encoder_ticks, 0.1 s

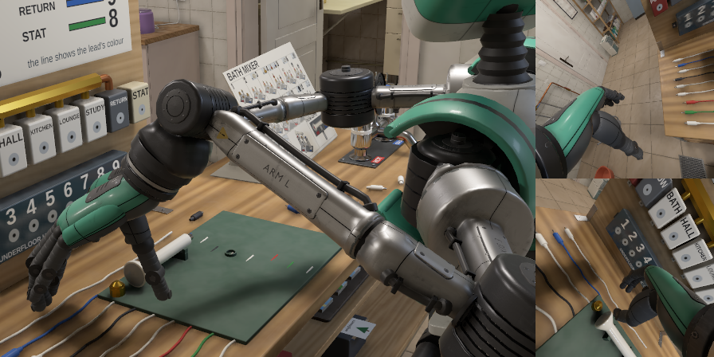R joints 91 -6 -90 60 46 -66 51, 605 154 124, 16 -13 -98, 93 36 10, 40, tips 15 19 125, 23 74 126, 6 74 125, -10 40 66, -22 39 60. L joints 101 121 -69 130 82 -81 36, 312 494 273, 1 0 -100, -88 -47 -1, 96, tips 15 12 123, 21 -106 124, 4 -106 125, -13 -107 122, -28 -104 102. Torso joints 274. Base. Camera -150 980 648, 45 -81 -36, -88 -48 0
3081,1979,1022,2733,2576,1295,2631,40,15,19,125,23,74,126,6,74,125,-10,40,66,-22,39,60,3195,3430,1261,3525,2983,1126,2463,96,15,12,123,21,-106,124,4,-106,125,-13,-107,122,-28,-104,102,274,0,0,2048

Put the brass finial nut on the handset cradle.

3047,1978,1005,2725,2545,1322,2650,40,15,19,125,23,74,126,6,74,126,-10,40,66,-21,39,60,3195,3430,1261,3525,2983,1126,2463,96,15,12,123,21,-106,124,4,-106,125,-13,-107,122,-28,-104,102,274,0,0,2048
